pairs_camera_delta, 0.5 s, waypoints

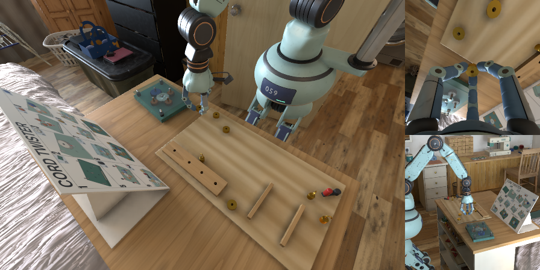R -11 -96 628, 1 63 77, -59 63 -51, 19, tips 0 -18 146, 16 9 146, -14 9 146. Base. Camera 1306, -2 -63 -78

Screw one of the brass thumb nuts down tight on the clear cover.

position x=-50 y=-18 z=-9 rotation rx=-0.3 ry=-22.5 rz=-27.6 grip=-15 thumb thumb_x=+0 thumb_y=+14 thumb_z=-7 index index_x=-16 index_y=-9 index_z=-9 middle middle_x=+14 middle_y=-12 middle_z=-9
